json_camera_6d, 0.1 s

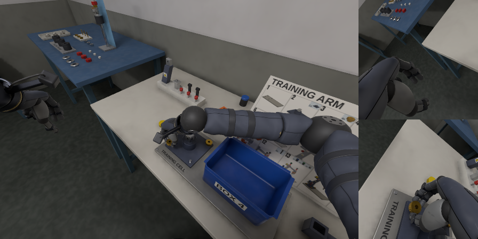R -35 87 595, 0 72 69, -58 -57 58, 19, tips 15 30 124, 24 65 125, 6 62 125, -10 43 56, -22 42 51. L -365 9 445, 0 71 70, 39 65 -66, 38, tips 15 -20 124, 24 -73 125, 6 -73 125, -10 -40 66, -22 -39 60. Base. Head 2 44. Camera 521, 0 -72 -70
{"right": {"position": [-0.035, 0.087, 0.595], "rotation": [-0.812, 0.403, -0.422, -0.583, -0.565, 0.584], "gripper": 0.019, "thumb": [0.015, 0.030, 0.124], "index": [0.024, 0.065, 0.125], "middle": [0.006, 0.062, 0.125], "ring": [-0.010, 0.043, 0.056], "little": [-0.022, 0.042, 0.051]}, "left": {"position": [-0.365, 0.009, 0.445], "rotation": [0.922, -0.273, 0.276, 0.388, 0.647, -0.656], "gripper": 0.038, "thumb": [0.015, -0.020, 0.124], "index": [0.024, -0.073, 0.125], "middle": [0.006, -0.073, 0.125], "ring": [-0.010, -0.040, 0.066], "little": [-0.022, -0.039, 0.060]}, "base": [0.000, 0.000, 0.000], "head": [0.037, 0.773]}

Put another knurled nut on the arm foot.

{"right": {"position": [-0.035, 0.089, 0.595], "rotation": [-0.942, 0.228, -0.248, -0.337, -0.650, 0.682], "gripper": 0.004, "thumb": [0.016, 0.046, 0.119], "index": [0.022, 0.056, 0.122], "middle": [0.007, 0.056, 0.123], "ring": [-0.010, 0.043, 0.056], "little": [-0.021, 0.042, 0.051]}, "left": {"position": [-0.365, 0.009, 0.445], "rotation": [0.922, -0.273, 0.277, 0.388, 0.647, -0.656], "gripper": 0.038, "thumb": [0.015, -0.020, 0.124], "index": [0.024, -0.072, 0.125], "middle": [0.006, -0.074, 0.125], "ring": [-0.010, -0.040, 0.066], "little": [-0.021, -0.039, 0.059]}, "base": [0.000, 0.000, 0.000], "head": [0.037, 0.773]}
